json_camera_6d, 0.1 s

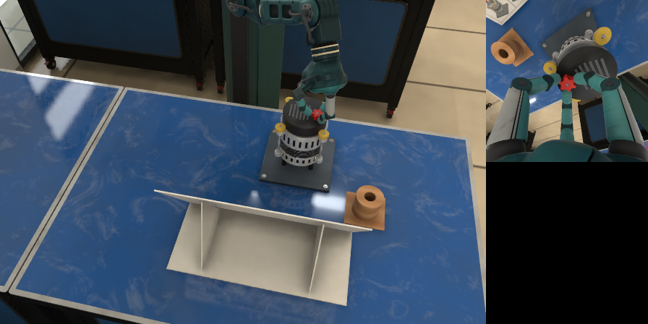R 181 -120 1081, 0 63 78, -28 -75 60, 26, tips 0 -21 151, 19 11 151, -18 10 152. Base. Camera 981, -1 -63 -78
{"arm": {"position": [0.181, -0.120, 1.081], "rotation": [-0.960, 0.220, -0.172, -0.279, -0.747, 0.603], "gripper": 0.026, "thumb": [0.000, -0.021, 0.151], "index": [0.019, 0.011, 0.151], "middle": [-0.018, 0.010, 0.152]}, "base": [0.000, 0.000, 0.000]}

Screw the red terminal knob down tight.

{"arm": {"position": [0.181, -0.119, 1.081], "rotation": [-0.935, 0.283, -0.213, -0.354, -0.729, 0.586], "gripper": 0.009, "thumb": [0.000, -0.015, 0.149], "index": [0.009, 0.006, 0.148], "middle": [-0.008, 0.005, 0.147]}, "base": [0.000, 0.000, 0.000]}
